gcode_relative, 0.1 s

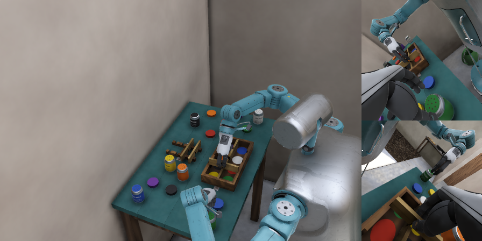R 455 5 927, 4 5 -100, -19 98 4, 4, tips 15 37 124, 21 56 125, 4 56 125. L 372 266 947, 0 0 -100, -26 97 0, 56, tips 15 -11 124, 21 -83 126, 4 -83 125. Base. Camera -55 914 2004, 49 -61 -62, -82 -57 -8

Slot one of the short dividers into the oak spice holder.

T1 G91 G1 X0.6 Y0.4 Z-1.8 A-0.2 B0.5 C0.0 S0.0
T2 G91 G1 X0.0 Y0.0 Z0.0 A0.0 B0.0 C0.0 S56.9
